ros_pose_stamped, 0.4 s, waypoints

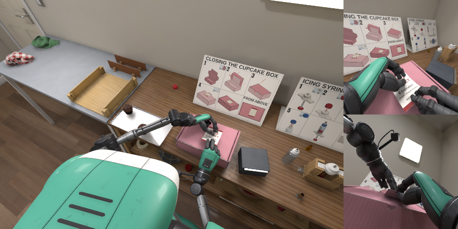R 477 -53 115, 92 20 -35, 38 -16 91, 0, tips 14 42 123, 23 50 125, 6 53 124, -10 43 56, -22 42 50. L 545 -52 113, -7 -68 -73, -96 25 -13, 4, tips 15 -37 124, 23 -56 125, 6 -56 125, -10 -40 66, -22 -39 60. Base. Camera 32 -150 913, 51 33 -79, 47 -88 -7
right_pose: {position: {x: 0.4766, y: -0.0534, z: 0.1152}, orientation: {x: 0.589, y: 0.571, z: 0.484, w: 0.303}}
right_gripper: {position: 0.0000}
right_thumb: {thumb_x: 0.0141, thumb_y: 0.0415, thumb_z: 0.1235}
right_index: {index_x: 0.0227, index_y: 0.0503, index_z: 0.1254}
right_middle: {middle_x: 0.0062, middle_y: 0.0532, middle_z: 0.1244}
right_ring: {ring_x: -0.0099, ring_y: 0.0429, ring_z: 0.0558}
right_little: {little_x: -0.0219, little_y: 0.0418, little_z: 0.0504}
left_pose: {position: {x: 0.5449, y: -0.0518, z: 0.1133}, orientation: {x: 0.552, y: -0.749, z: 0.270, w: 0.249}}
left_gripper: {position: 0.0039}
left_thumb: {thumb_x: 0.0152, thumb_y: -0.0373, thumb_z: 0.1242}
left_index: {index_x: 0.0234, index_y: -0.0560, index_z: 0.1250}
left_middle: {middle_x: 0.0058, middle_y: -0.0565, middle_z: 0.1254}
left_ring: {ring_x: -0.0098, ring_y: -0.0402, ring_z: 0.0657}
left_little: {little_x: -0.0216, little_y: -0.0393, little_z: 0.0600}
base: {forward: 0.0000, left: 0.0000, turn_left: 0.000}

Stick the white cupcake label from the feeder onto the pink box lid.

right_pose: {position: {x: 0.4765, y: -0.0532, z: 0.1151}, orientation: {x: 0.589, y: 0.572, z: 0.484, w: 0.303}}
right_thumb: {thumb_x: 0.0191, thumb_y: 0.0596, thumb_z: 0.1156}
right_index: {index_x: 0.0206, index_y: 0.0399, index_z: 0.1213}
right_middle: {middle_x: 0.0055, middle_y: 0.0452, middle_z: 0.1203}
right_ring: {ring_x: -0.0100, ring_y: 0.0432, ring_z: 0.0557}
right_little: {little_x: -0.0215, little_y: 0.0419, little_z: 0.0503}
left_pose: {position: {x: 0.5457, y: -0.0516, z: 0.0949}, orientation: {x: 0.549, y: -0.751, z: 0.270, w: 0.249}}
left_gripper: {position: 0.0041}
left_thumb: {thumb_x: 0.0155, thumb_y: -0.0376, thumb_z: 0.1247}
left_index: {index_x: 0.0231, index_y: -0.0561, index_z: 0.1255}
left_middle: {middle_x: 0.0059, middle_y: -0.0564, middle_z: 0.1254}
left_ring: {ring_x: -0.0099, ring_y: -0.0410, ring_z: 0.0661}
left_little: {little_x: -0.0213, little_y: -0.0393, little_z: 0.0604}
base: {forward: 0.0002, left: -0.0002, turn_left: 0.001}
